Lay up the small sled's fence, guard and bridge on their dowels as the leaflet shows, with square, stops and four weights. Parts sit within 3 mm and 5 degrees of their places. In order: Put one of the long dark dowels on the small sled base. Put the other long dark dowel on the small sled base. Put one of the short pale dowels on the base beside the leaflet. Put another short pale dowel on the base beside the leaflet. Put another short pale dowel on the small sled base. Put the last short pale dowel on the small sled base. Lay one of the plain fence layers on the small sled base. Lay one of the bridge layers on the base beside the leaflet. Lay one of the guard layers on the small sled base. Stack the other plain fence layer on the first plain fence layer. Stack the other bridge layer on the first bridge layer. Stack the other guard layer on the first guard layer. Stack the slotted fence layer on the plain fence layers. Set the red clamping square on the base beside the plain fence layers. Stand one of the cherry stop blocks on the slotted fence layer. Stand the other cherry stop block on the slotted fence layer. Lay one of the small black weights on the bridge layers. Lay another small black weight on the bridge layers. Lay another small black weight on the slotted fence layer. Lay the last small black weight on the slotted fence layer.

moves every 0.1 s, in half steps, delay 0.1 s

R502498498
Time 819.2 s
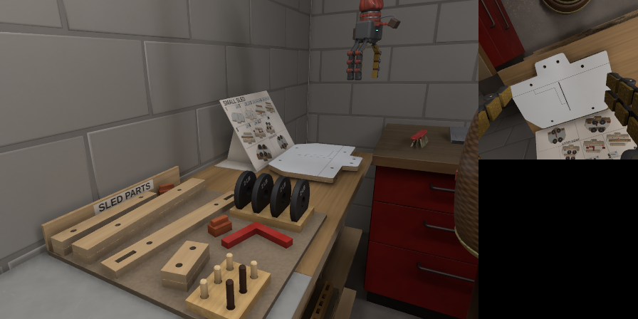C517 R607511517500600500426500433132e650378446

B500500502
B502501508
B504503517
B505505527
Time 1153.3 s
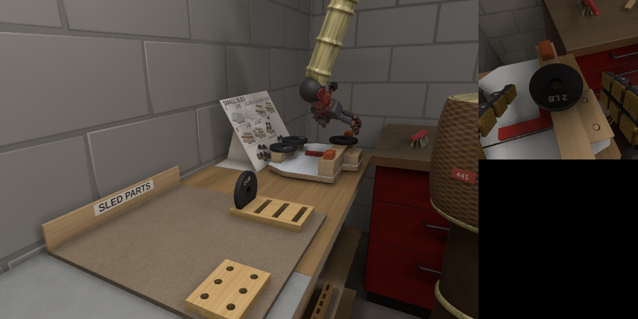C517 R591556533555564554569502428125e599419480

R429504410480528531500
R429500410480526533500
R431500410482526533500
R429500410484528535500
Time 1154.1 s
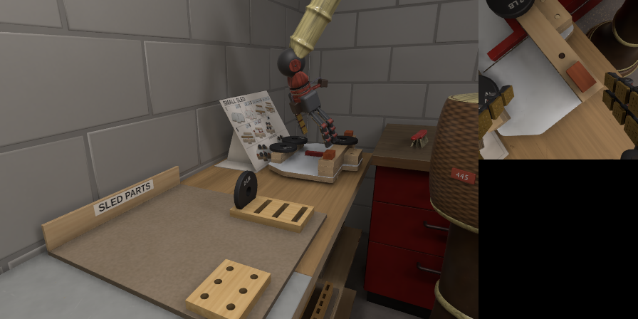C517 R562557499534592522537509408128e601409469

R429498412494528538500
R427498412496528538500
R427498410498528538500
R427500410498528538500
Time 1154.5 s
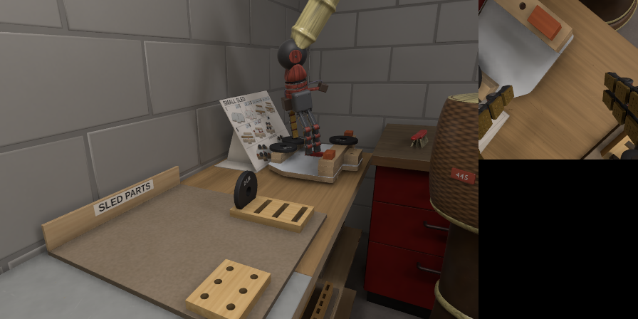C517 R547558482513598516516513402128e602407461

R429500412500530538500
R427498412504530538500
R429498412506530538500
R429498410508530536500
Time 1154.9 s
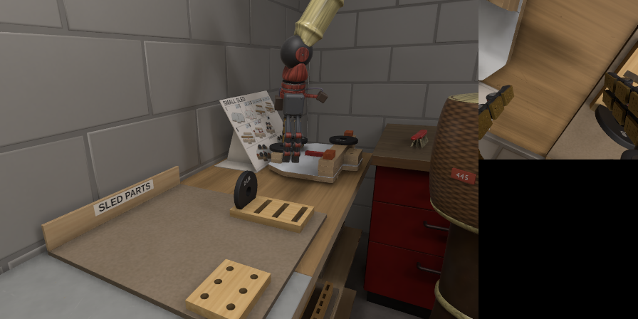C517 R530558462488597519487518402128e602408449

R429498412510530535500
R427500412512528535500
R429506414512528535500
R435514420514528533500
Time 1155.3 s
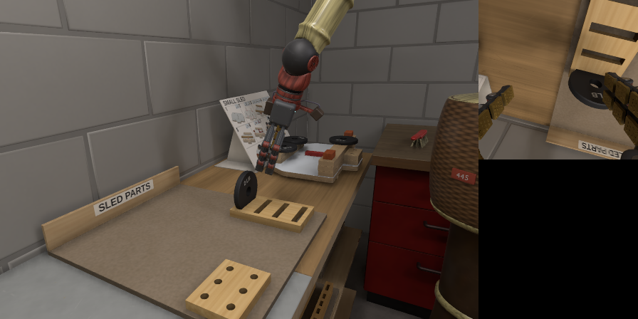C517 R516559446473592530466520408128e602416435

R457530442511520523500
R476542467507510514500
R491532490
R500512500500500504500
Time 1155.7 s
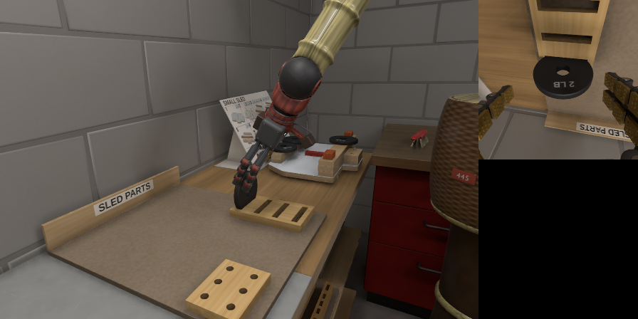C517 R508565436466585540452520415128e599427427

hold
hold
hold
hold
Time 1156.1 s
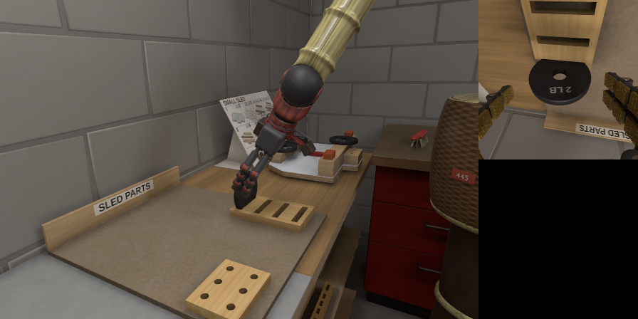C517 R508566436465585540451520415128e599428427

R498500502
R498500504
hold
hold
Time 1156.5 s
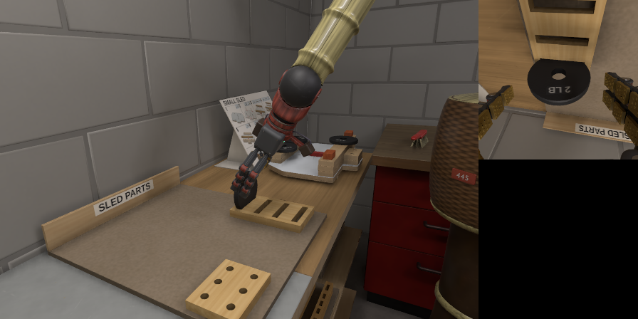C517 R507566436465585540451520415128e599428427

R504496502
hold
R500506504
R496522508
R493534512
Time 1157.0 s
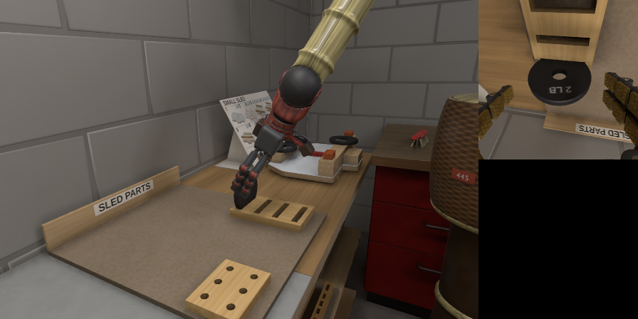C517 R507567437465585540451520415128e598430427

R491534515498500500500
R489528515
R491524515
R495516510
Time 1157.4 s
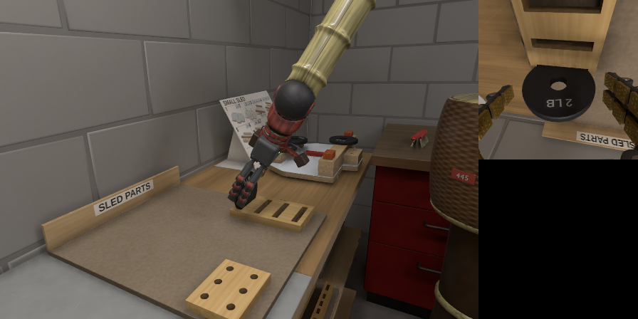C517 R505575439465585539451519415128e594436429

R500506506
R502498502
hold
hold
